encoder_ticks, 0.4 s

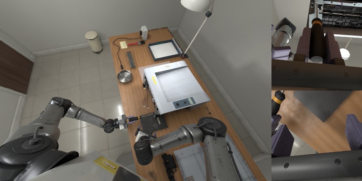R joints 60 14 -119 139 24 -110 130, 233 -42 195, 47 -1 -88, -2 -100 0, 94. L joints 23 47 -98 112 -102 -43 126, 277 73 134, 63 -78 0, 78 63 5, 24. Torso joints 460. Base. Head 24 66. Camera 214 24 826, 37 17 -91, 41 -91 0
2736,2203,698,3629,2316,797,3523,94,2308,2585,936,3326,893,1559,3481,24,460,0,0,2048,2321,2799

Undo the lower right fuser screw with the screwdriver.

2736,2204,697,3629,2316,797,3523,94,2268,2584,982,3320,865,1583,2885,0,461,0,0,2048,2320,2799
